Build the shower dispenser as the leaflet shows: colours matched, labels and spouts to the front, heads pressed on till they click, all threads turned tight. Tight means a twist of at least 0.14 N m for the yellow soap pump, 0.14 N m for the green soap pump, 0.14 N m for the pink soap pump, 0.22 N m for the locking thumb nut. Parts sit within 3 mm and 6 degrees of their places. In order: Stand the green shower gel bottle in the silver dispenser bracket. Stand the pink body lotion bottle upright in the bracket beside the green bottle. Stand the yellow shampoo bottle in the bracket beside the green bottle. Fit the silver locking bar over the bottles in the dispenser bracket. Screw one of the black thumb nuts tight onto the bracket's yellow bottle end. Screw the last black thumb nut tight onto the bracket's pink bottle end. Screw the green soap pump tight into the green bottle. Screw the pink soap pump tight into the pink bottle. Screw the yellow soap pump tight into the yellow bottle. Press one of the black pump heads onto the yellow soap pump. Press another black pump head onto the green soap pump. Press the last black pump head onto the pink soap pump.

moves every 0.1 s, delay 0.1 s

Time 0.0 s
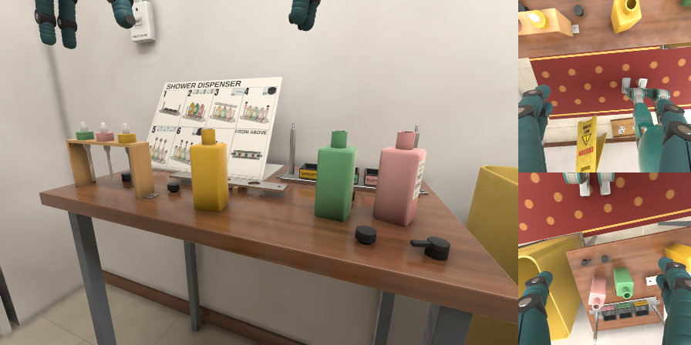C514 R529479308500600499414500551126t500425646i512574647m488574647e583432257 L453479327501600500586500449126t500575645i512426647m488426647e389434290 E531515

hold
R500496500e501504502 L500496500
R500487499501500499500e500508505 L499488499501500500500e498495501
R499478499e498505506 L499479498501500499500e496493505
R499472499501500499500e494498503 L499473498501500499500e496505518
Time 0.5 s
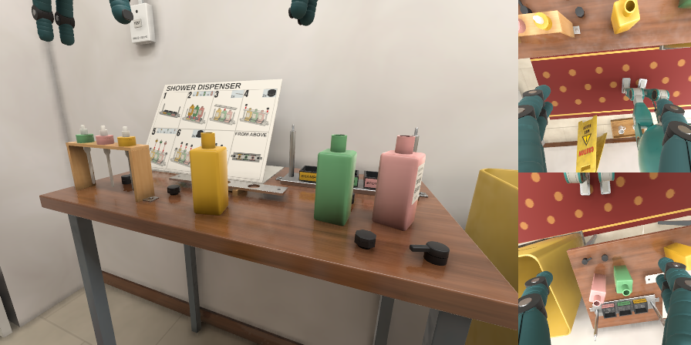C514 R529475307501600500414501551126t500425646i512574647m488574647e583435258 L453475327501600501586499449126t500575645i512426647m488426647e388434291 E531515

R499471499e492492500 L498472499e501522532
R499478500501500500500e492492497 L498478500500500500500e505521528
R500480500e491490495 L499481501e506507517
R500479499500500500500e488489493 L500480500e505494508
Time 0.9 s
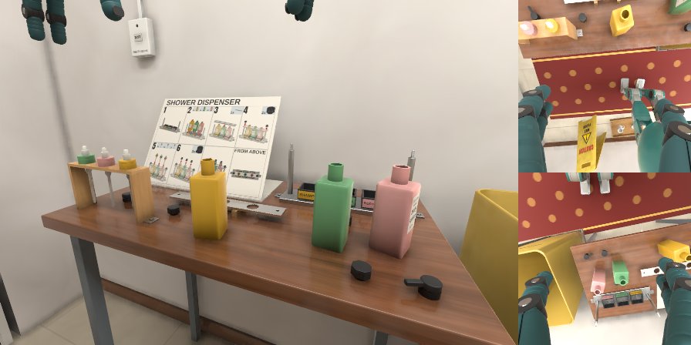C515 R524474305501600502414500551126t500425646i512574647m488574647e575441255 L448474324503600502586499449126t500575645i512426647m488426647e385451299 E531515

R501486500499500500500e486494493 L501485500e504488502
R502497503498500501500e486502494 L501495502499500501500e503488499
R502505504498500501500e492509498 L502503504498500501500e503495500
R501507503
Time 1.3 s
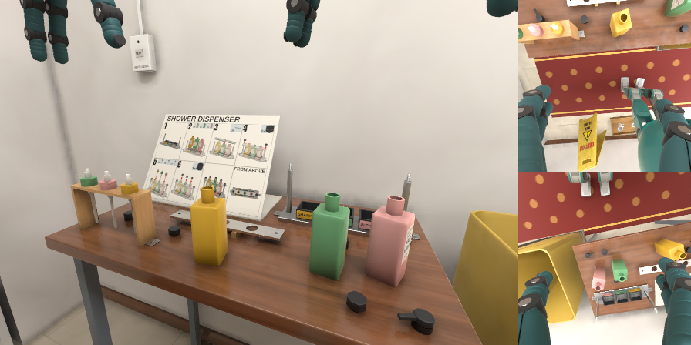C516 R526485306500600500413500550126t500425646i512574647m488574647e571455254 L449485325501600501586499450126t500575645i512426647m488426647e387461299 E531515

R501504501
R500495499 L499497499501500500500
hold
E500505
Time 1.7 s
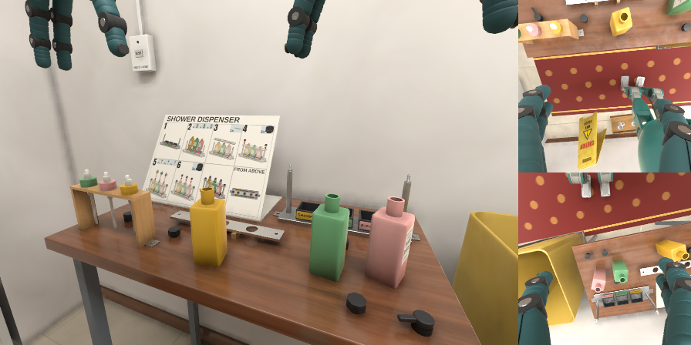C516 R526487306500600499413500550126t500425646i512574647m488574647e571457254 L449486325501600500586500450126t500575645i512426647m488426647e387462299 E531515

E499522
E498542
E498550
E498539
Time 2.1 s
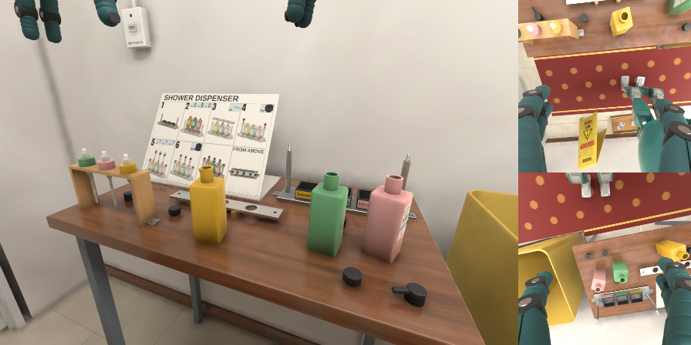C520 R525485306500600499413501550126t500425646i512574647m488574647e571455254 L449485325501600500587500450126t500575645i512426647m488426647e387460298 E530523

hold
L500499500
hold
hold
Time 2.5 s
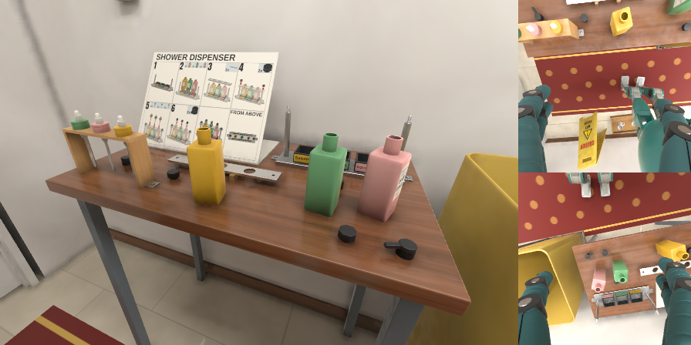C527 R524479308500600499414501551126t500425646i512574647m488574647e569449255 L448478328501600500586500449126t500575645i512426647m488426647e385454302 E530527

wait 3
B501502501
B502505504
B504509507
B506513510
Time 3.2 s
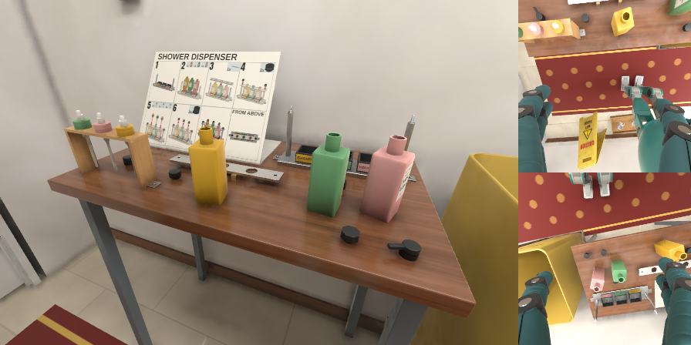C527 R524478306500600500413500549126t500425646i512574647m488574647e569448255 L447477325501600501587500450126t500575645i512426647m488426647e385453298 E530527

B508517513
B509521516
B511525518
B512527520
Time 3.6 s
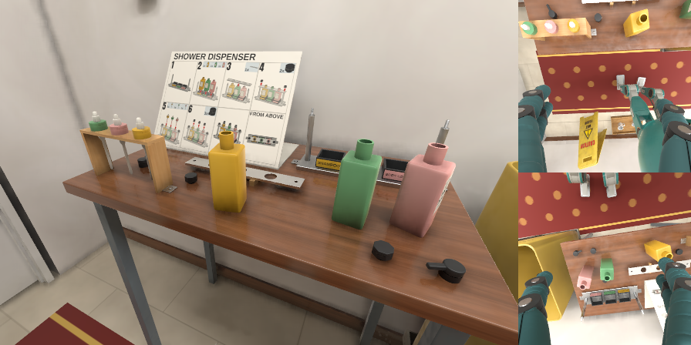C527 R520479310500600499413500549126t500425646i512574647m488574647e565449259 L443478328501600501587500451126t500575645i512426647m488426647e381454301 E530527

B513530522
B514532524
B515534526
B515536527
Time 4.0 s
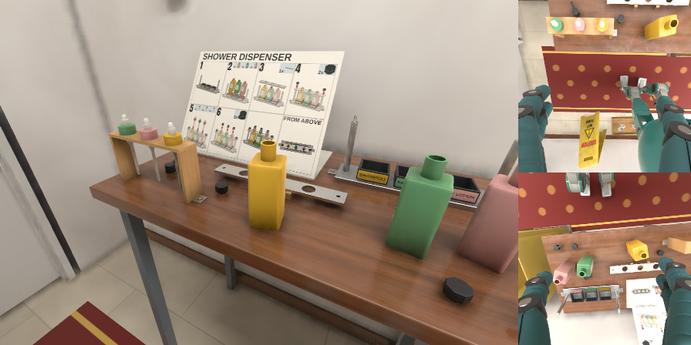C528 R520481311500600499412500548126t500425646i512574647m488574647e566451260 L443481328501600500587500451126t500575645i512426647m488426647e382456300 E530527

B516538528
B516539529
B516539529
B516538529
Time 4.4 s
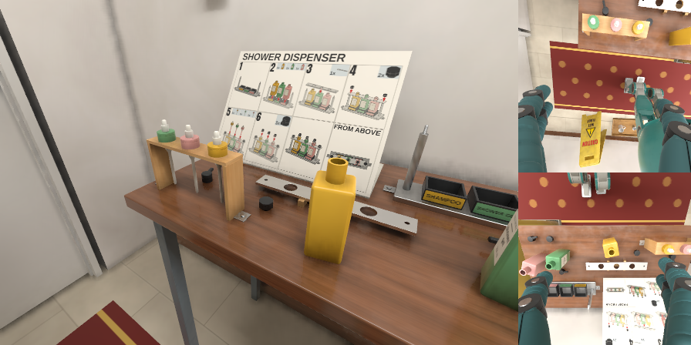C527 R522479310500600499413501549126t500425646i512574647m488574647e568449259 L445479328501600500587499451126t500575645i512426647m488426647e383454301 E530527

B516538528
B516537528
B516536527
B515535526
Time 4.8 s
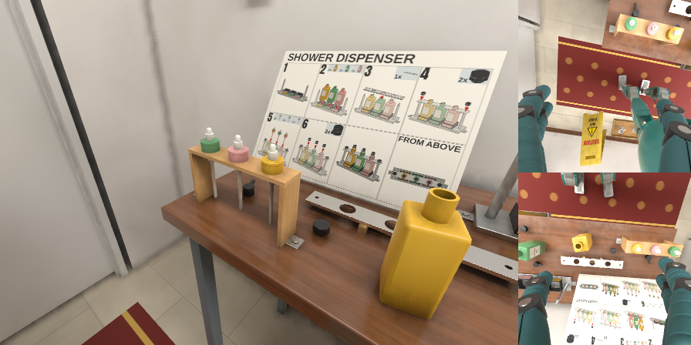C526 R519479311500600499413501550126t500425646i512574647m488574647e565449259 L443478329501600500587499450126t500575645i512426647m488426647e381454303 E530527

B514532524
B513530522
B512527520
B510524518
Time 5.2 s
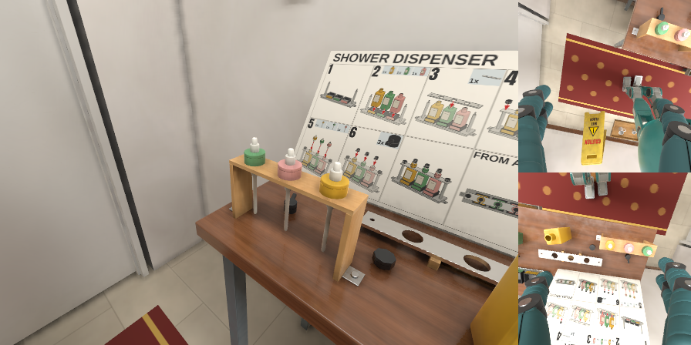C527 R522476311500600499413501549126t500425646i512574647m488574647e568446260 L445476329501600500587499451126t500575645i512426647m488426647e383451302 E530527

B509520516
B508517513
B506513510
B504509507
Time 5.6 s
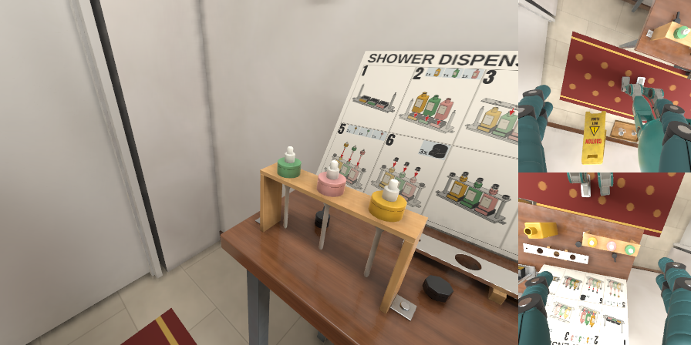C527 R523476307500600499414501550126t500425646i512574647m488574647e568446254 L447475326501600500586499449126t500575645i512426647m488426647e385451300 E530527

B502505504
hold
hold
hold
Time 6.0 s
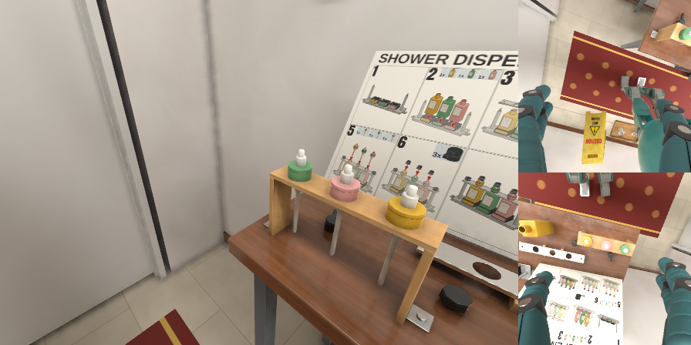C527 R525480312500600499413501550126t500425646i512574647m488574647e570450260 L449479331501600500586499450126t500575645i512426647m488426647e387455305 E530527

hold
hold
E495500
E476500
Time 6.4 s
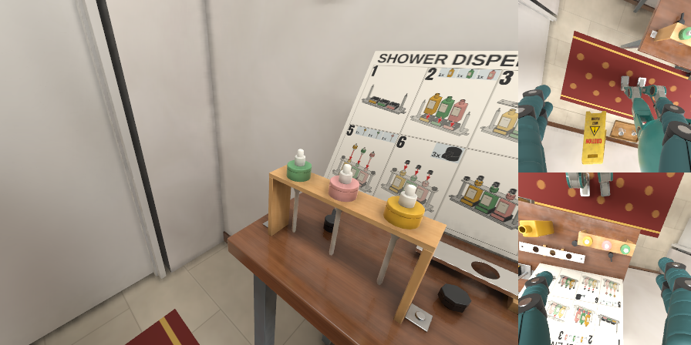C527 R525480312500600499413501550126t500425646i512574647m488574647e570450260 L449479331501600500586499450126t500575645i512426647m488426647e387455305 E530527

E446500
E411500
E383500
E366500
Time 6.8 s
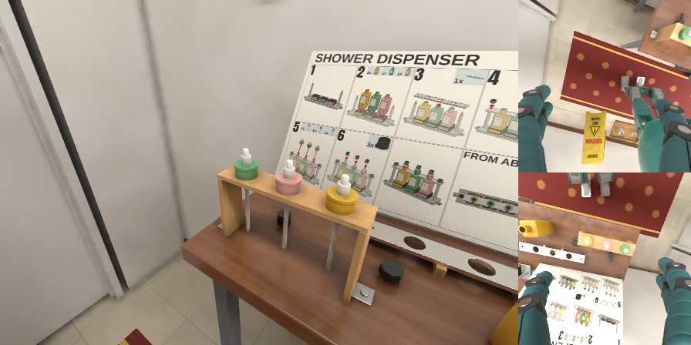C527 R509480306500600499405501533126t500425646i512574647m488574647e564450264 L431479310501600501594499467126t500575645i512426647m488426647e375455273 E512527

E363500
E374500
E399500
E434500
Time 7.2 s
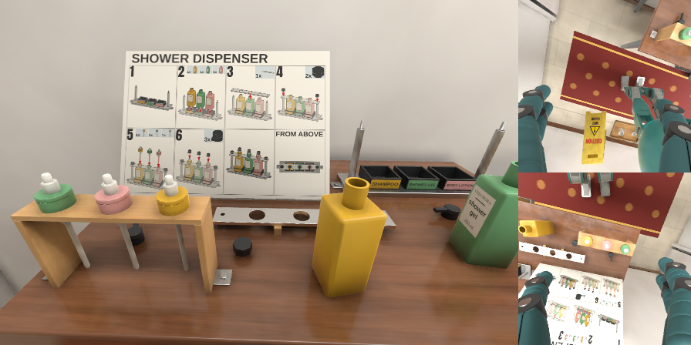C527 R462478300501600500403501478126t500425646i512574647m488574647e531448293 L393477262500600501598500522126t500575645i512426647m488426647e366453200 E480527

hold
hold
hold
hold
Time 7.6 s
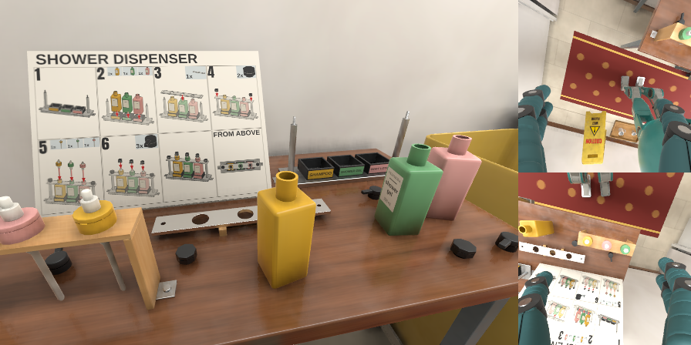C526 R444477292501600500411501455126t500425646i512574647m488574647e513447301 L387476238500600501589500545126t500575645i512426647m488426647e375452172 E473527

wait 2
R509502503500501500500t500501500i500499500m500499500e510498507
R519505507500502500500t500510500i500490500m500490500e522495513
R530507511500503500500t500512500i500488500m500488500e535490518
R538508513500505500500t500511500i500489500m500489500e545484519
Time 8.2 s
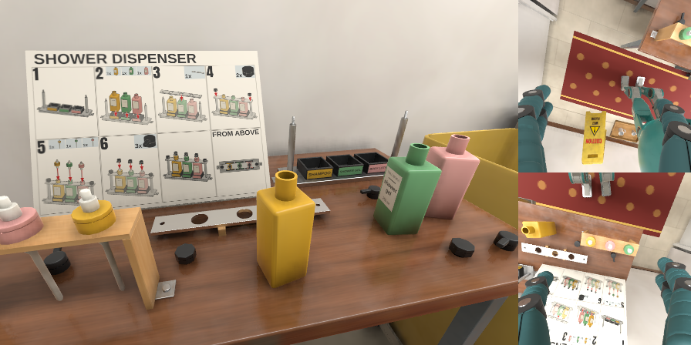C526 R449478294501600500410501456120t500431646i512568647m488568647e521444306 L387476238500600501589499545126t500575645i512426647m488426647e375451171 E473527

R546511516500507500500t500508499i500490499m500490499e555480517
R551512518499508500500t500506500i500489500m500489500e559482514
R554512519499508500500t500506500i500489500m500489500e559493512
R554514519499508500500t500506500i500488500m500488500e556506511
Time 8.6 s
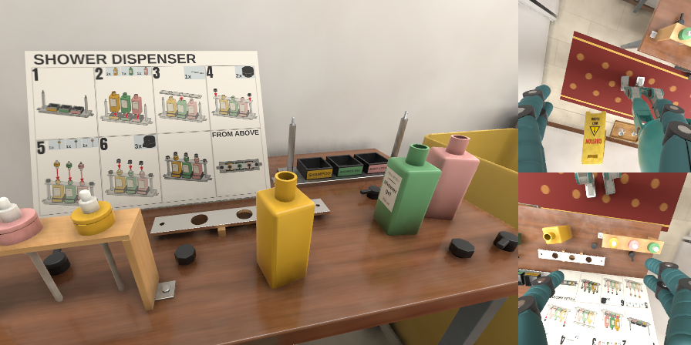C526 R470483301500600500406500466095t500441646i512554647m488554647e546438313 L387476238500600501589499545126t500575645i512426647m488426647e375452171 E473527

R553512519500508500500t500507500i500489500m500489500e555508507
R553513519500508499500t500508500i500489500m500489500e554508502
R553513519500508499500t500508500i500495500m500495500e554508498
R553512519500508500500t500509500i500495500m500495500e554507493
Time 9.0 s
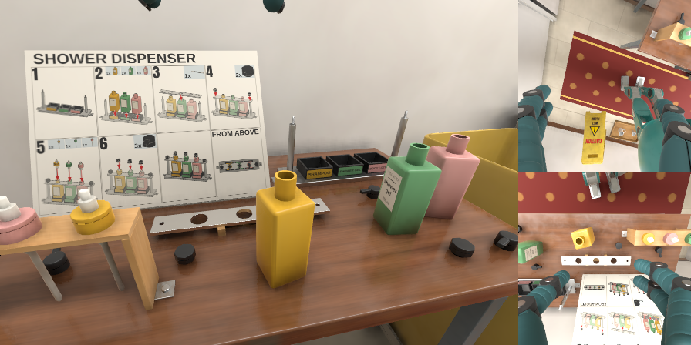C526 R493488309500600500403500477074t500450646i512541647m488541647e571441314 L387476238500600501589499545126t500575645i512426647m488426647e375451171 E473527

R553514519499507499500t500509500i500496500m500496500e552507489
R553513519500507499500t500509500e551504484
R552514518500508500500t500505499i500493499m500493499
R552515518500508500500t500502500i500499500m500499500
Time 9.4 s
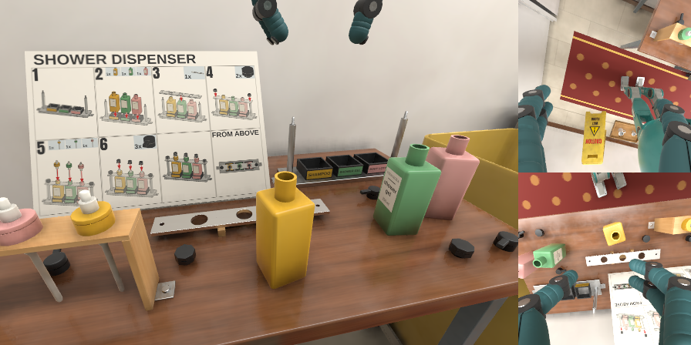C526 R516494318500600500401500489060t500460646i512537647m488537647e593444308 L387476238500600501589499545126t500575645i512426647m488426647e375452171 E473527

R553513519500508499500t500507499i500495499m500495499
R553514519500508499500t500501500i500502500m500502500
R552514519500508500500
R552515519500507500500
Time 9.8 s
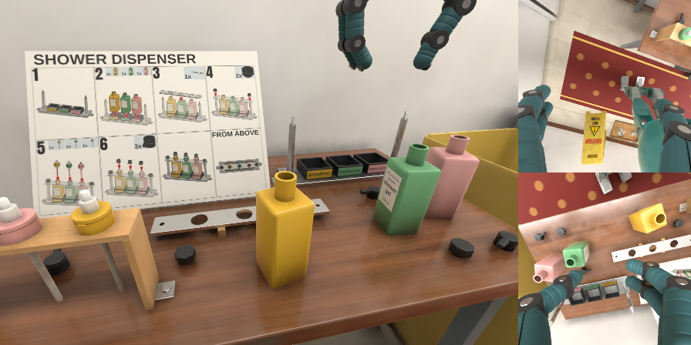C526 R539501326500600500400500501053t500464645i512534646m488534646e611445296 L387476238500600501589499545126t500575645i512426647m488426647e375452171 E473527

R553516519500507500500
R552516518500508500500
R549516517500508499500
R545516516501507499500
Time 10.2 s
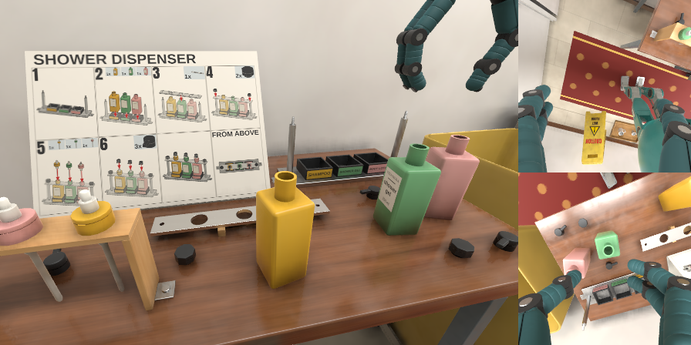C526 R562508334499600499401500513056t500463645i512536646m488536646e621444285 L387476238500600501589499545126t500575645i512426647m488426647e375452171 E473527

R537516514501505500500
R528514510500503500500
R516511506
R508508503
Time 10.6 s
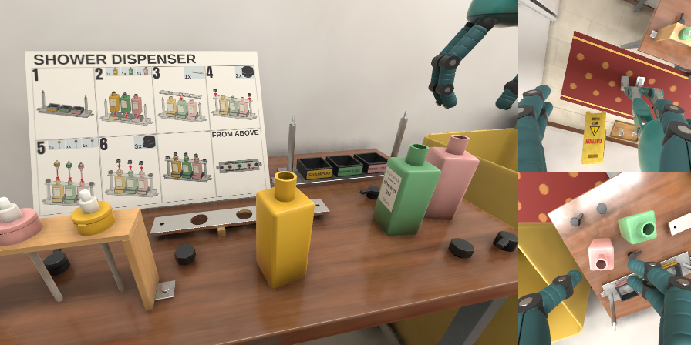C526 R577514339500600499402500519056t500462645i512536646m488536646e624443281 L387476238500600501589499545126t500575645i512426647m488426647e375452171 E473527

R503504502
hold
hold
R498509500
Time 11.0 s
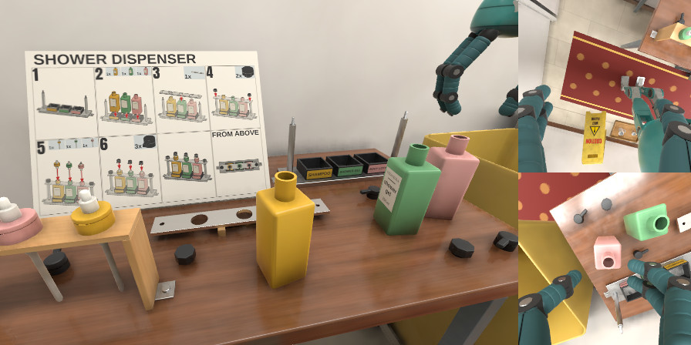C526 R578516340500600500402500519056t500462645i512536646m488536646e624444281 L387476238500600501589500545126t500575645i512426647m488426647e375452171 E473527

R497517500501500500500
R496521501
R497520501
R498520501
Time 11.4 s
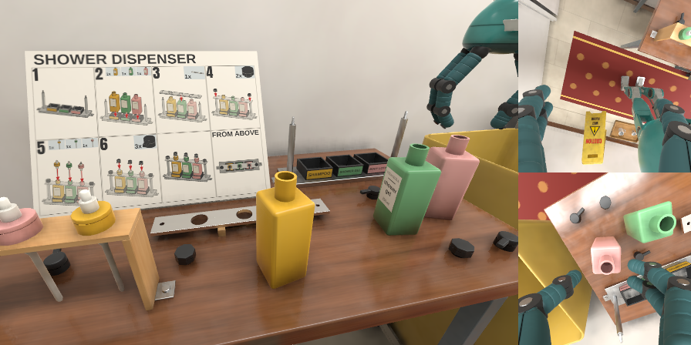C526 R577523340500600500402500519056t500462645i512536646m488536646e623446283 L387476238500600501589499545126t500575645i512426647m488426647e375452171 E473527

R499519501
R500518500
R500516500
R500515500
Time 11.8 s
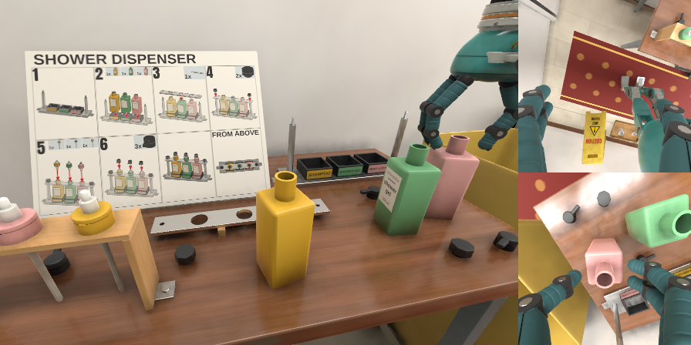C526 R577531340500600500402500519056t500462645i512536646m488536646e622448285 L387476238500600501589500545126t500575645i512426647m488426647e375452171 E473527

R500514500
R500512500
R500509500
hold
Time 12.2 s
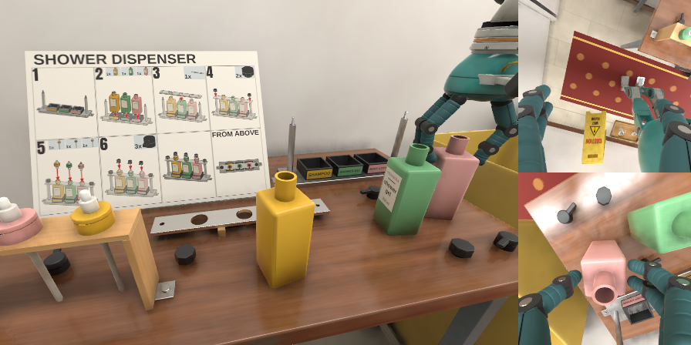C526 R577537340500600500402500519056t500462645i512536646m488536646e622450287 L387476238500600501589500545126t500575645i512426647m488426647e375452171 E473527

hold
R500500500
hold
Rt500504500i500496500m500496500
Rt500505500i500495500m500495500
Rt500505500
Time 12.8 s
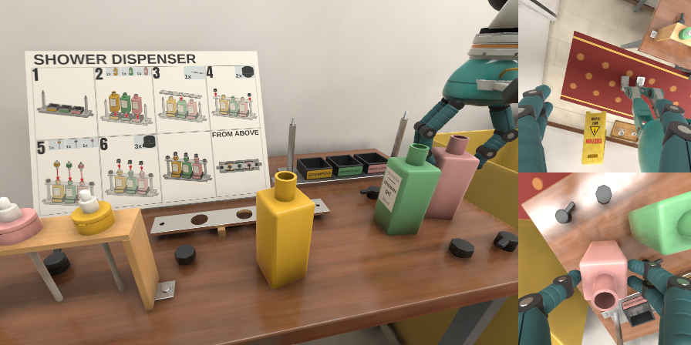C526 R577537340500600500402500519051t500465645i512534646m488534646e622450287 L387476238500600501589500545126t500575645i512426647m488426647e375452171 E473527

Rt500505500i500495500m500495500
Ri500498500m500498500
Rt500512497i500491498m500491498
Rt500520495i500485497m500485497
Rt500522493i500483496m500483496
R500499500t500523493i500482496m500482496
R500491500
R500483501
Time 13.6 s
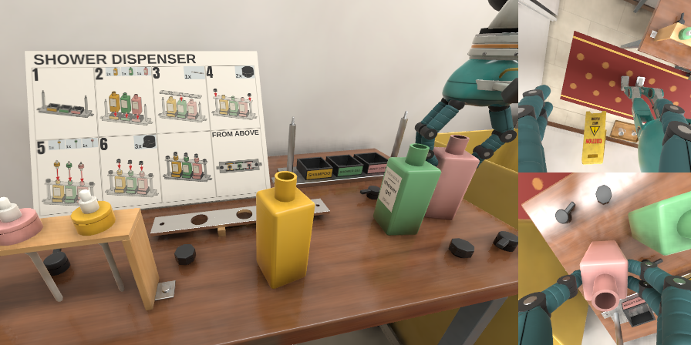C526 R577537340500600500402500519046t500468645i512532646m488532646e622449286 L387476238500600501589500545126t500575645i512426647m488426647e375452171 E473527

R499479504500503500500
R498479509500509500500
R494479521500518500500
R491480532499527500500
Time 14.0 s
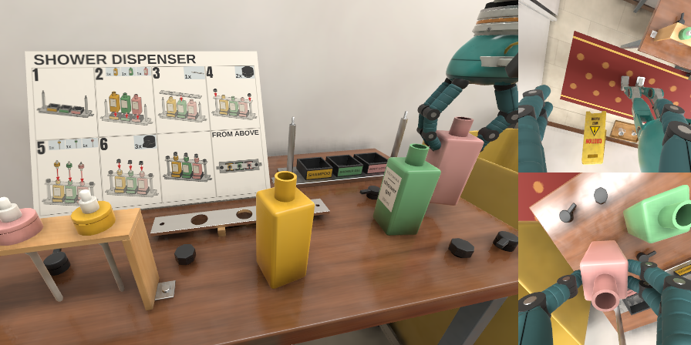C526 R576528343500600501404500528046t500468645i512532646m488531646e621449288 L387476238500600501589500545126t500575645i512426647m488426647e375452171 E473527

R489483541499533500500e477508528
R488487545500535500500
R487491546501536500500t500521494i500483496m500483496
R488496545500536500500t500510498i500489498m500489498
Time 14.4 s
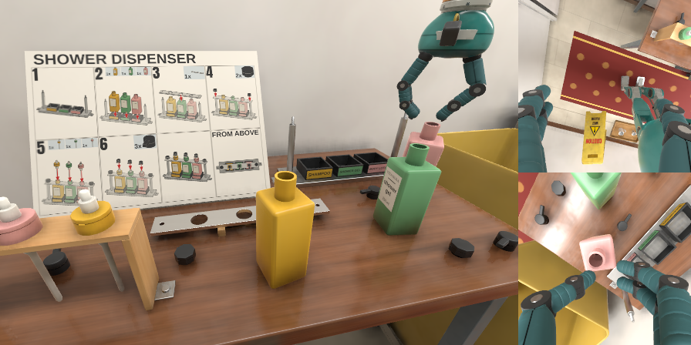C526 R571521361500600500429500571012t500488640i512517643m488517643e609453300 L386476238500600501589500545126t500575645i512426647m488426647e375452171 E473527

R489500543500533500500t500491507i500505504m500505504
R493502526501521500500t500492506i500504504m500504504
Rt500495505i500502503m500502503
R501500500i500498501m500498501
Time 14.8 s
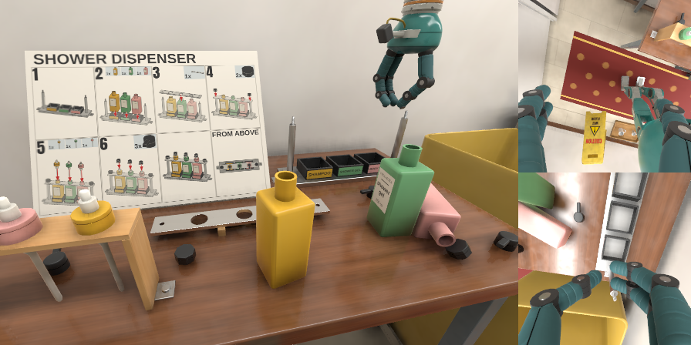C526 R567521375500600499461501592015t500484644i512517646m488517646e599457307 L386476238500600501589500545126t500575645i512426647m488426647e375451171 E473527

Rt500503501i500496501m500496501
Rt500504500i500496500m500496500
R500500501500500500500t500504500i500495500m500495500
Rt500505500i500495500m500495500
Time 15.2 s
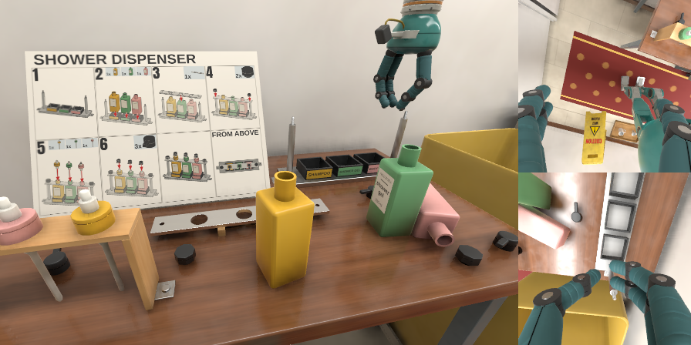C526 R567521375500600500461500592008t500488645i512513647m488513647e599457308 L386476238500600501589500545126t500575645i512426647m488426647e375452171 E473527

Rt500504500i500495500m500495500
Rt500499500i500501500m500501500
R499496499t500487500i500511500m500511500
R499490497t500479500i500520500m500520500
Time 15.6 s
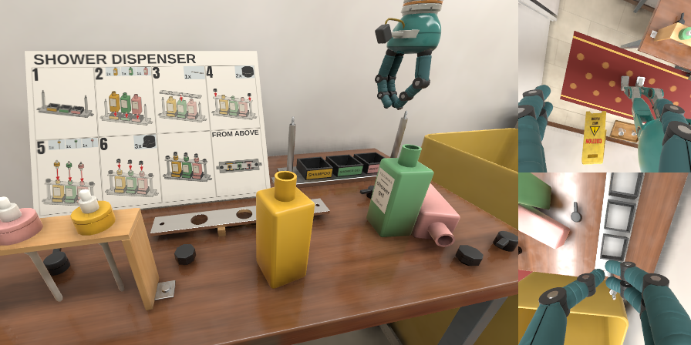C526 R567521375500600500461500592002t500490645i512510647m488509647e599457307 L387476238500600501589500545126t500575645i512426647m488426647e375452171 E473527

R497488490500493500500t500473500i500525500m500525500
R494492480500483500500t500472500i500528500m500528500
R489496469500473500500m500521500
R486499459500466500500
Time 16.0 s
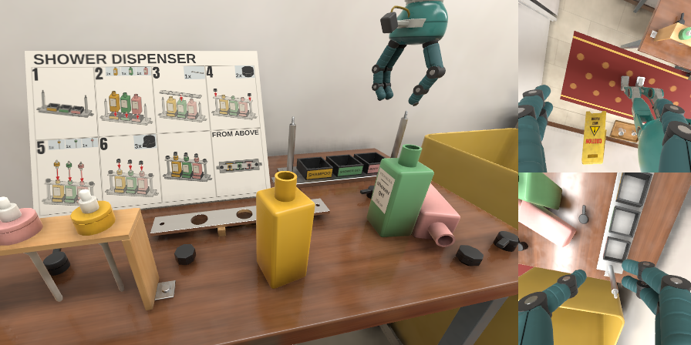C526 R565517369500600500446500584060t500460646i512538647m488537647e605454303 L387476238500600501589499545126t500575645i512426647m488426647e375451171 E473527

R484501454500463499500
R483502454500462500500
R484503455499464500500
R485504457499465500500i500501500
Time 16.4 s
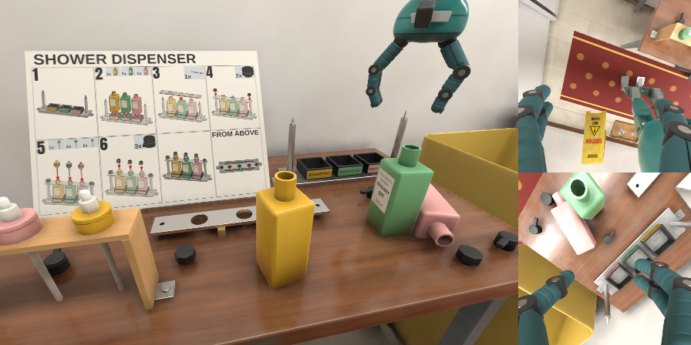C526 R558517350500600501410500543075t500453646i512545647m488546647e613451296 L386476238500600501589499545126t500575645i512426647m488426647e375452171 E473527

R486504462499469500500
R489503469499474500500
R492502477499481500500
R494502483500487500500
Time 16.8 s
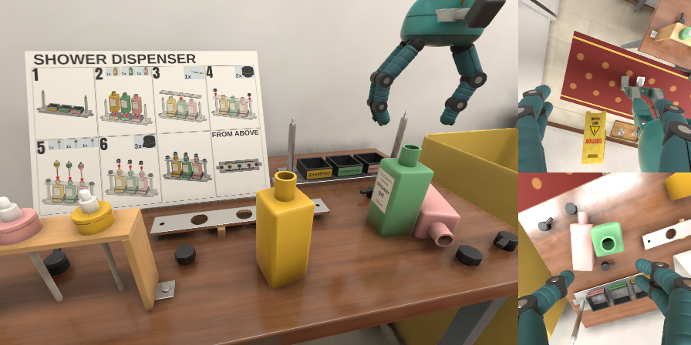C526 R553518334500600500400500501075t500453646i512546647m488546647e616449293 L387476238500600501589499545126t500575645i512426647m488426647e375452171 E473527

R496501490500493500500
hold
hold
R500510498499500500500e499499501
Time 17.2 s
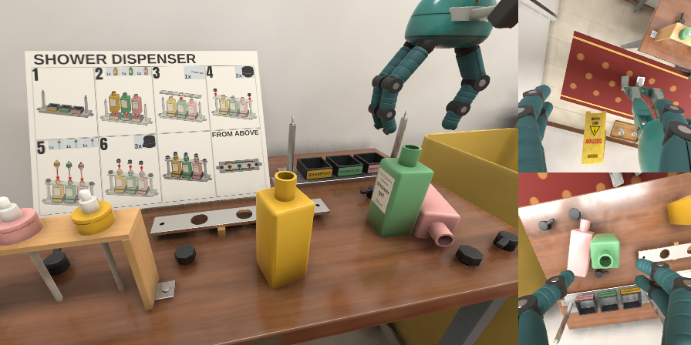C526 R552519331500600500400500492075t500453646i512546647m488546647e616449293 L387476238500600501589499545126t500575645i512426647m488426647e375452171 E473527

R499520496
R499523497
R500521498
R500517498
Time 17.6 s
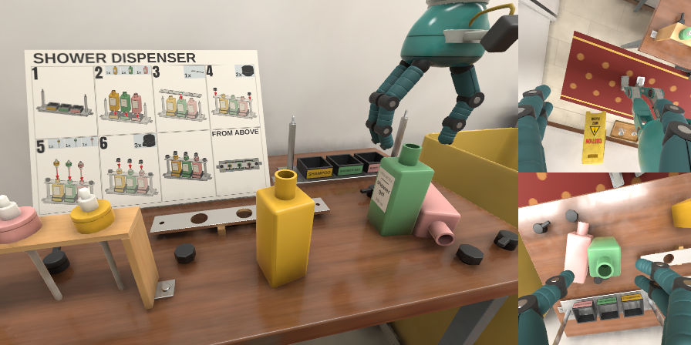C526 R551526329500600500400500492075t500453646i512546647m488546647e615450294 L387475238500600501589500545126t500575645i512426647m488426647e375451171 E473527

R500513499 L500500500
R500514500
R500517501
R500516501
